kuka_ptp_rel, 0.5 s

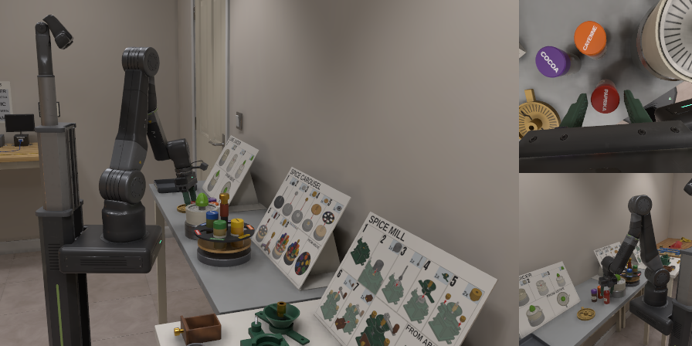R joints -68 25 127 -25 28 102, 268 233 77, 20 -4 -98, -22 -98 0, 56. Torso joints 491. Camera 474 -1651 641, 3 97 -22, 100 -3 2

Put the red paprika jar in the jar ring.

PTP_REL {A1 0.05, A2 -0.03, A3 -0.10, A4 0.10, A5 0.25, A6 -0.25}
GRIP(30.0)
